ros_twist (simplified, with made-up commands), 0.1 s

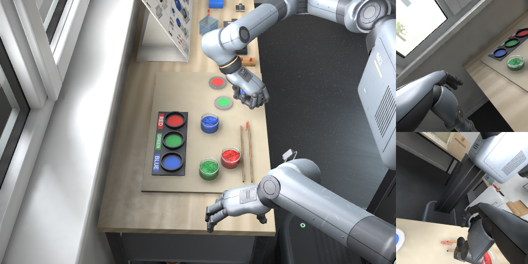R 403 -191 867, -1 1 -100, -85 52 1, 12, tips 17 27 108, 26 66 109, 6 44 75, -13 40 66. L 470 219 911, 1 0 -100, -100 9 -1, 96, tips 17 13 122, 29 -106 123, 6 -107 125, -18 -107 121. Camera 565 736 1818, -1 -65 -76, -100 1 0

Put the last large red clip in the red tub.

right_twist: {linear: {x: -0.003, y: -0.004, z: -0.182}, angular: {x: 0.05, y: -0.04, z: 0.08}}
right_gripper: {position: 0.012}
right_thumb: {thumb_x: 0.000, thumb_y: 0.000, thumb_z: 0.000}
right_index: {index_x: 0.000, index_y: 0.000, index_z: 0.000}
right_middle: {middle_x: 0.000, middle_y: 0.000, middle_z: 0.000}
right_ring: {ring_x: 0.000, ring_y: 0.000, ring_z: 0.000}
left_twist: {linear: {x: 0.000, y: 0.000, z: 0.000}, angular: {x: 0.00, y: 0.00, z: 0.00}}
left_gripper: {position: 0.096}
left_thumb: {thumb_x: 0.000, thumb_y: 0.000, thumb_z: 0.000}
left_index: {index_x: 0.000, index_y: 0.000, index_z: 0.000}
left_middle: {middle_x: 0.000, middle_y: 0.000, middle_z: 0.000}
left_ring: {ring_x: 0.000, ring_y: 0.000, ring_z: 0.000}
